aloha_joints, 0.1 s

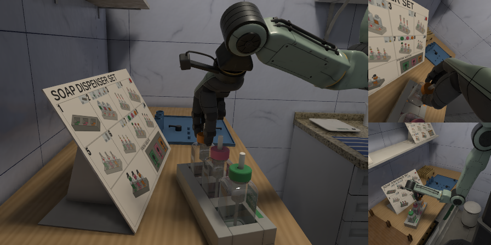R joints -44 7 100 -39 -109 89, 469 201 142, 1 1 -100, 54 -84 0, 34, tips 19 29 149, 31 82 151, 8 83 150, -13 52 68. Torso joints 795. Base. Camera 295 766 341, 36 -89 -28, -92 -39 4
[-0.765, 0.117, 1.745, -0.678, -1.911, 1.550, 0.29, 0.019, 0.029, 0.149, 0.031, 0.082, 0.151, 0.008, 0.083, 0.150, -0.013, 0.052, 0.068, 0.795, 0.000, 0.000, 0.000]

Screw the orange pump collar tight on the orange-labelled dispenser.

[-0.764, 0.129, 1.725, -0.674, -1.930, 1.569, 0.30, 0.020, 0.029, 0.149, 0.031, 0.082, 0.150, 0.008, 0.083, 0.150, -0.013, 0.052, 0.068, 0.794, 0.000, 0.000, 0.000]
